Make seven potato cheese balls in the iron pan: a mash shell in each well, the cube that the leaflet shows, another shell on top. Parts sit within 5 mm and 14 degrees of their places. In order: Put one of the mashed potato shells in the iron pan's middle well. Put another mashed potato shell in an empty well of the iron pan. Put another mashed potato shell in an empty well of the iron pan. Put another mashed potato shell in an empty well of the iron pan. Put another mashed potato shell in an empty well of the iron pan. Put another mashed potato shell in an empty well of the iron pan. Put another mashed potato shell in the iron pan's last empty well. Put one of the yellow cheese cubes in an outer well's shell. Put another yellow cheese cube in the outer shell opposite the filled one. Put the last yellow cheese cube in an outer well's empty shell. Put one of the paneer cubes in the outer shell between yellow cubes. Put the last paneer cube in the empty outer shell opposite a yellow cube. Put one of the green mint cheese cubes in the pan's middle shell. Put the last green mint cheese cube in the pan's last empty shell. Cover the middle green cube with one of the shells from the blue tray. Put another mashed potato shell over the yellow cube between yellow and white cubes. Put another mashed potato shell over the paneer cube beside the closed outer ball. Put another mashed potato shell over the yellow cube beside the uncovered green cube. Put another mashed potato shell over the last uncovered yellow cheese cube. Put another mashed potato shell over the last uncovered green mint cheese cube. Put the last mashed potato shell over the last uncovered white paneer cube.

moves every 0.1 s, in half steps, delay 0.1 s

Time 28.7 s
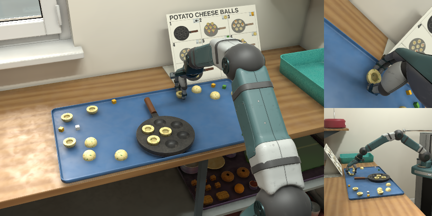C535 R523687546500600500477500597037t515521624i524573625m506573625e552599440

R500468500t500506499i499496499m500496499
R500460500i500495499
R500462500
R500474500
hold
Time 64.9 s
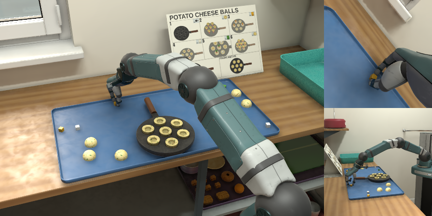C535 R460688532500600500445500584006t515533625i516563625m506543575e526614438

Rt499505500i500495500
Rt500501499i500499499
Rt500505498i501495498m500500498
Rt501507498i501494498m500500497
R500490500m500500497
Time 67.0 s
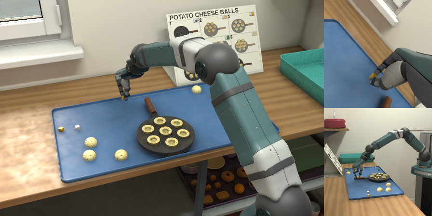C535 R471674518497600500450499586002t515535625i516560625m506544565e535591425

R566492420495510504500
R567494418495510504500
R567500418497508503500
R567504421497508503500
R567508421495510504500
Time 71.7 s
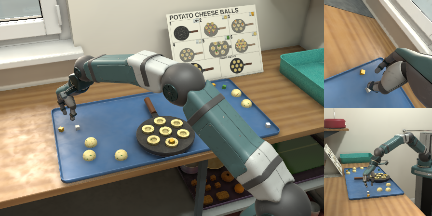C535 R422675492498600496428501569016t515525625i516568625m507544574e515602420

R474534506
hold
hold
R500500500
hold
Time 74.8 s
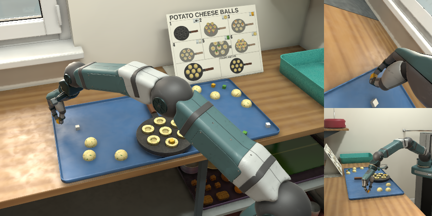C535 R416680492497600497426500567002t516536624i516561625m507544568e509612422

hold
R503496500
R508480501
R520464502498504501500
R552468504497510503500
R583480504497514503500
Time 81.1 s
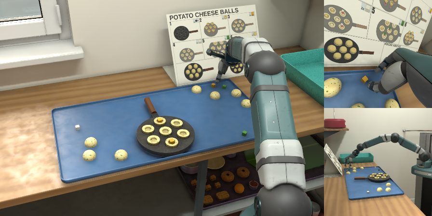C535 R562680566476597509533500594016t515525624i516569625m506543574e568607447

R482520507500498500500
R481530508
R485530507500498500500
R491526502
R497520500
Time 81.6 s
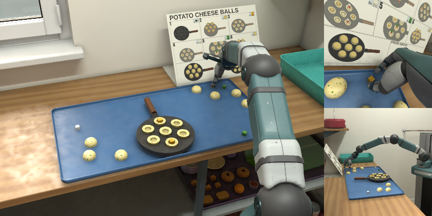C535 R559686567475597508532500595016t515525624i516569625m506543574e567611449

R500512500
hold
hold
hold
Rt500505500i499495500
hold
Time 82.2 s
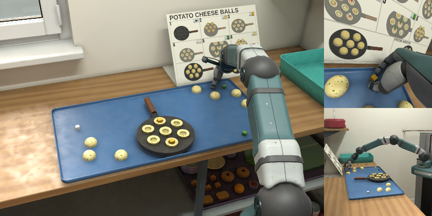C535 R559689567475597508531500595016t515525624i516569625m506543574e567612450

Rt500505500i500495500
Rt500504500i501494500
Rt500504500i501495500
Rt500504500i501494500
Rt500505500i500494500
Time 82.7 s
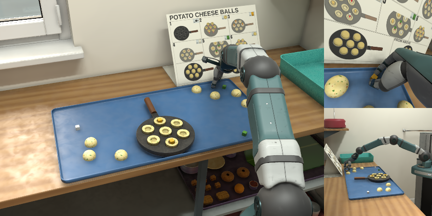C535 R559688567475597508531500595005t515532625i516561626m506543574e567612450

Rt500503499i500496499m500500499
Rt501506497i501494497m500500497
hold
R500490500t501509498i501492498m500500497
R500474500m500500497
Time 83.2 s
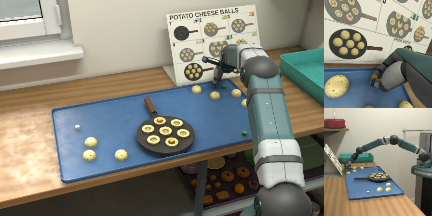C535 R559688567475597508531500595003t515533624i516559625m506543572e567612450

R500462500m500500497
R500458500
R500466500m500500497
hold
R500496500
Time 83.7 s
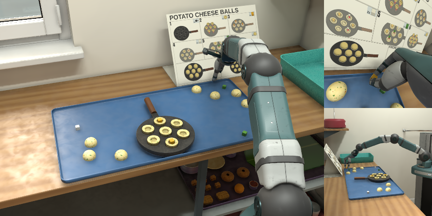C535 R559680567475597508531500595002t515534625i516559626m506544568e567609448

Rm500501498
hold
hold
R495480491
R486464480500498500500
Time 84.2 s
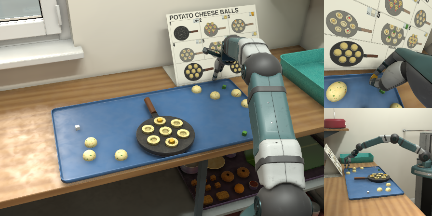C535 R559680567475597508531500595003t515534625i516559626m506545565e567609448

R469464453500492497500
R452480426499488496500
R442486411499484496500
R438486406499484496500
R437488404496482495500
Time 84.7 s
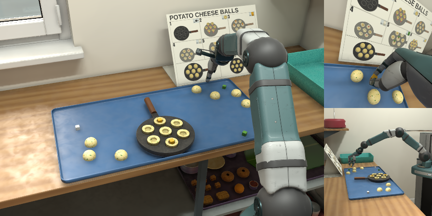C535 R548673551477597506522499597003t515534625i516559626m506545565e564594437

R437488404496482495500
R434490404498480494500
R434490404499480496500
R434494404499480496500
R433498403497480497500
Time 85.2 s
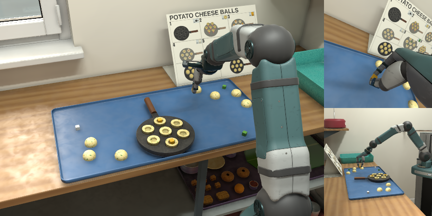C535 R532670525481598503506498600003t515534625i516559626m506545565e560580420

R433502403496478495500
R433504403498476494500
R433508403499476496500
R431510404499476496500
R431512404499474496500
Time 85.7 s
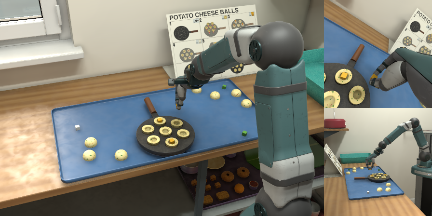C535 R516671500485599499485499599003t515534625i516559626m506545565e557572405

R431512404499472496500
R433510403499472496500
R434512407500472497500
R443518422500476497500
R459526443499484498500
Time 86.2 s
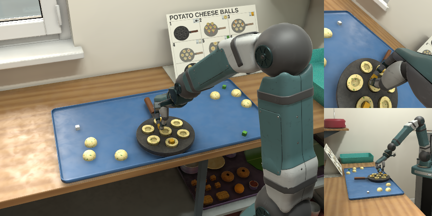C535 R501674476490599497461499592003t515534625i516559626m506545565e557569393

R476526471499492498500
R488522489
R493516498
R496512498
R499506498500500500500
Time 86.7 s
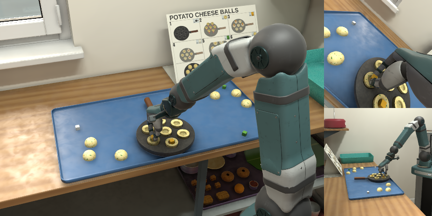C535 R497680471491599495456500590003t515534625i516559626m506545565e554569394

hold
hold
Rt502506499i501494498m500500499
Rt500502500i500498500
Rt500499500i500501500m500500501
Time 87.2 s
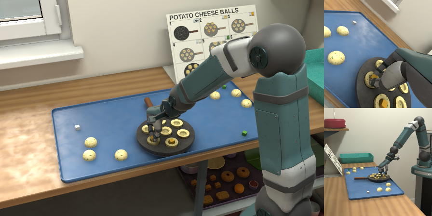C535 R497680470491599495456500590003t515534625i516559626m506545565e554569394

Rt500497500i500503500m500500501
Rt500495499i499505499
Rt500490499i499511499m500499503
Rt500490499m500499505
Rt501495500i500505500m500501504
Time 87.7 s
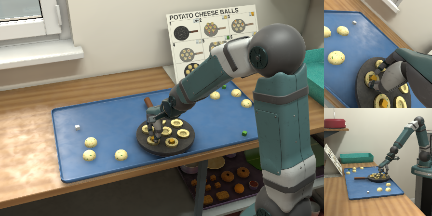C535 R497680470491599495456500590015t515526624i515567625m506544568e554569394

R497496500t500501500i500499500m500501503
R491480502i500498500m500500502
R482466507500498500500m500500502
R456470518500498503500m500500502
R427480531498496504500m500500502
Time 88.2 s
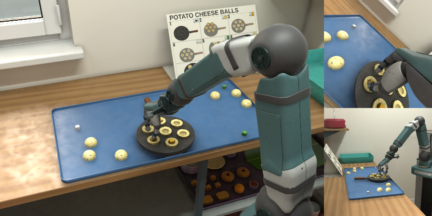C535 R494676471490599495455500589017t515525624i515569625m506544572e555569393

R410488538498496504500
R403490539498496504500m500499501
R401490537498496504500
R400494539499496506500
R401498537499498506500
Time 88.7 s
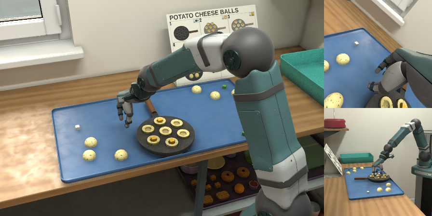C535 R470673482487599492452501588016t515525624i515568625m506543574e544574403

R401504537498498507500
R400508539
R401512540499500506500
R406512536498500507500
R414514534
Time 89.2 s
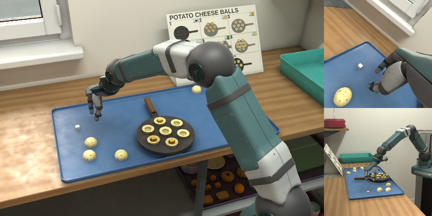C535 R444674492483598490450501587016t515525624i515568625m506543574e529587415

R439526524
R469536513500500503500
R488526505
hold
hold
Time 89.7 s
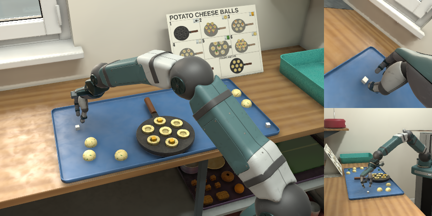C535 R433680496482598489450501587016t515525624i515568625m506543574e519599421

hold
R493510495
R485522491500498500500
R485530491
R489530493501498502500
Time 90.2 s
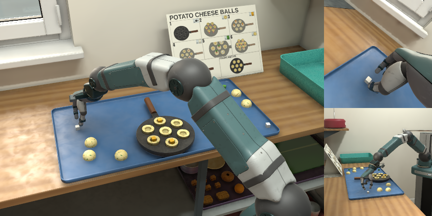C535 R431683495482598489450500586016t515525624i515568625m506543574e518600421

R493526495
R497520497
R500510500
hold
R500500500
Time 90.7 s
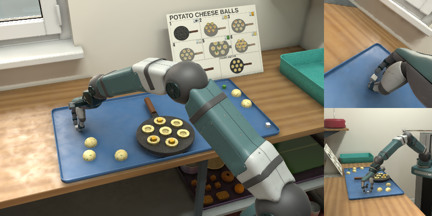C535 R430688495481598489449500586016t515525624i515568625m506543574e517602422

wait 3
Rt500504500i500495500
hold
Ri500495500
Rt500503500i500495500
Rt500503500i500495500
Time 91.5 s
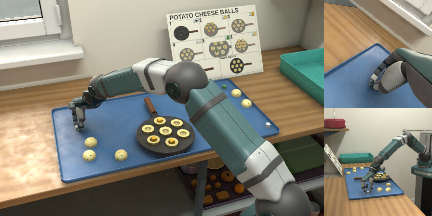C535 R430688494481598489449500586010t515529624i515563625m506543574e517602422

Rt500503500i500495500
Rt500503500i501495500
Rt500503500i501494500
Rt500502500i500497499
Rt501506498i501494497m500500497
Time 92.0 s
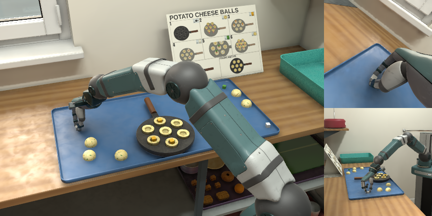C535 R430688494481598489449500586004t515531624i516558626m506543574e517602422

R500492500
R500474500t501508498i501493498m500500497
R500460500m500500497
R500458500m500500497
R500468500m500500497
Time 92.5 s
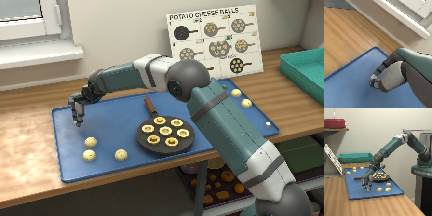C535 R430683494481598489449499586003t515532624i516557626m507544570e518600421

hold
Rm500500497
hold
hold
R507480499m500501499
R519464498500500497500
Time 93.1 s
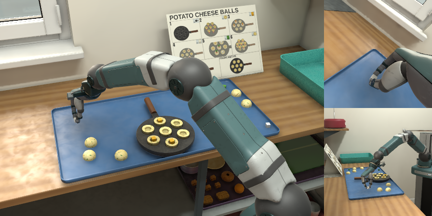C535 R430680494481598489449500586003t515532624i516557626m507544566e518599420

R550466492
R581478488502502496500
R599484485502504496500
R605488483502504496500
R607492485503504495500
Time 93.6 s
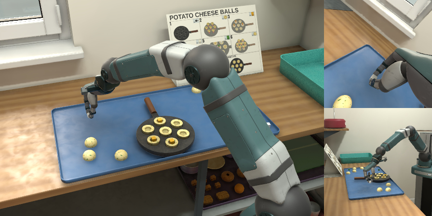C535 R445673492483598491451500587004t515532624i516557626m507545565e528588415

R607496485502506493500
R608502486501506494500
R609508485501508494500
R608510486501508494500
R604512487501508494500
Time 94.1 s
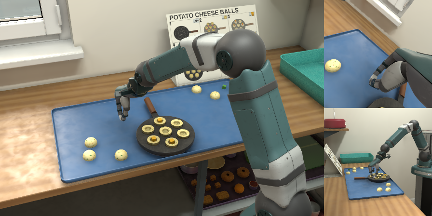C535 R473673488486599494455499589004t515532624i516557626m507545565e543576407

R583520491501506494500
R560526494501504494500
R530526499500502497500
R511522501
R504516502
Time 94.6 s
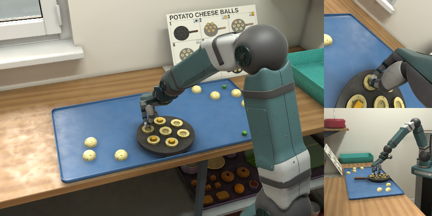C535 R491678485489599496460500592004t515532624i516557626m507545565e549573403

R501510502
hold
R500502500
hold
hold
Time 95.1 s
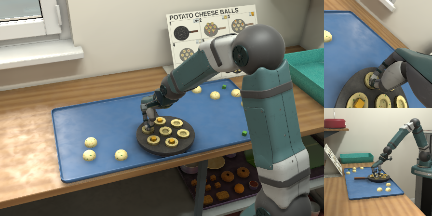C535 R492680485490599496460500592004t515532624i516557626m507545565e549573404

hold
Rt501505499i501495499
Rt500502500i500498500
Rt500499500i500501500
Rt500497500i499503500
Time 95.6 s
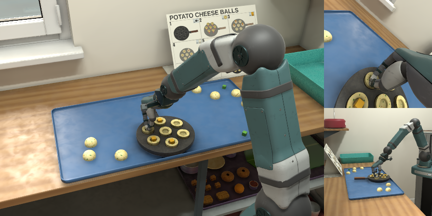C535 R492680485490599496460500592005t515532624i516558626m507545565e549573404

Rt500495499i499505499
Rt500491500i499512499m500499503
Rt500493500i499510499m500499505
Rt501498500i500505500m500501504
R501496502m500501504
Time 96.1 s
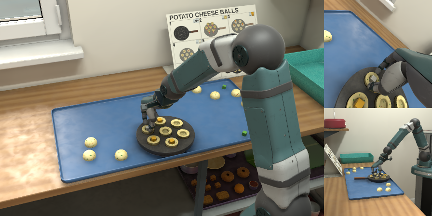C535 R492680485490599496460500592018t515523624i515569625m507544569e549573404

R508480501500502500500t500502500m500500502
R521464503m499500502
R552468506502506496500m499500502
R584480511503510495500
R604488513503512495500m500500502
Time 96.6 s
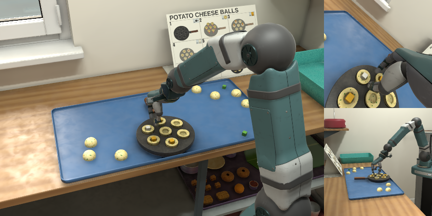C535 R499675486491600497463500593016t515525624i515569625m506544572e552571401

R611488515502514493500
R612490516502514493500
R613490518504514492500m500499501
R615490517502514490500
R615492517501516492500
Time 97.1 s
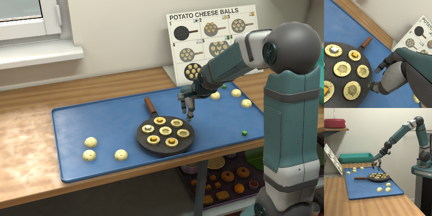C535 R527672490496600501475498597016t515525624i515569625m506544574e561568394

R615496517501516492500
R618500517501516492500
R619502516501516492500
R618506517501516492500
R618510517501516492500
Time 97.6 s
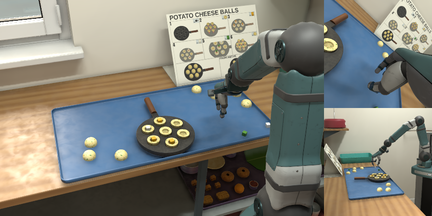C535 R556671493503600501489499599016t515525624i515569625m506543574e566568393

R618512517501516492500
R619512516501516492500
R618512514498516491500
R614512515498514491500
R607516513499512493500
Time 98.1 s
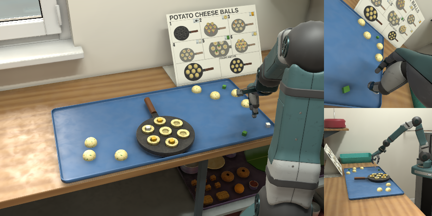C535 R585674497509600500503500600016t515525624i515569625m506543574e571569397

R579526510501508494500
R545536504500504497500
R521526501500502497500
R510510500
hold
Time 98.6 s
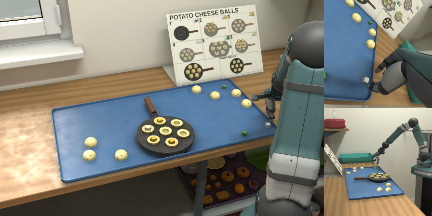C535 R598680499513599499509500600016t515525624i515569625m506543574e576572404

hold
R500520500
R497538500
R498542501
R500532500
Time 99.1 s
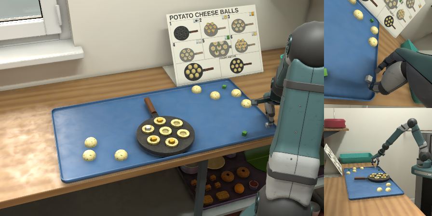C535 R598685499513599499508500600016t515525624i515568625m506543574e576573407

R500518500
hold
hold
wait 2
Rt500504500i500496500
hold
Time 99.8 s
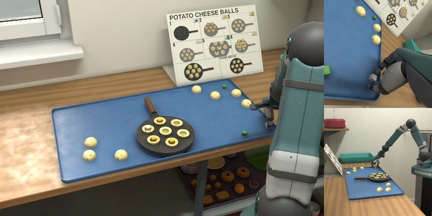C535 R599688499513599499508500600016t515525624i515568625m506543574e577574410

Rt500504500i500495500
Rt500503500i500495500
Rt500503500i500495500
Rt500503500i500495500
Rt500503500i500495500
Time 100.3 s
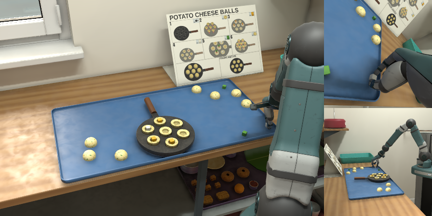C535 R598688499513599499508500600006t515531624i516561625m506543574e577574410

Rt500504500i501495500
Rt500501500i500497499
Rt500505498i501494497m500500498
R499498498t501506498m500500497
R499484498t501508498i501494498m500500497
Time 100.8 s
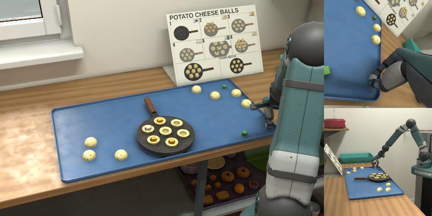C535 R598688499513599499508500600003t515532624i516557625m506543573e577574410

R500466500m500500497
R500458500m500500497
R500460500i501493498m500500497
R500476500
Rm500500497
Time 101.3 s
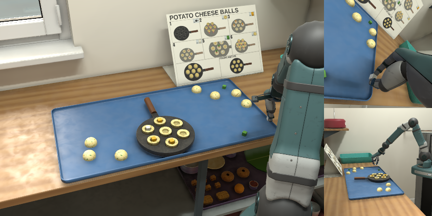C535 R598680499513599499508500600003t516533624i516558625m506544569e576572405

hold
hold
R494482499500500500500m500501498
R483466498501498502500
R453468497501496504500
R424480493499492506500
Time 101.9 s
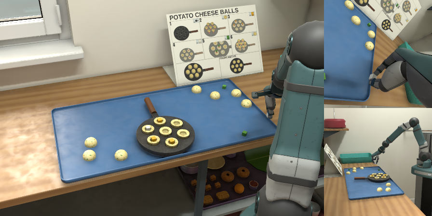C535 R597676499513599500508499600003t516533624i516558625m506545565e575571402

R407486494501490507500
R398490493501488507500
R393490493500488510500
R393490493500488510500
R393492493500488510500
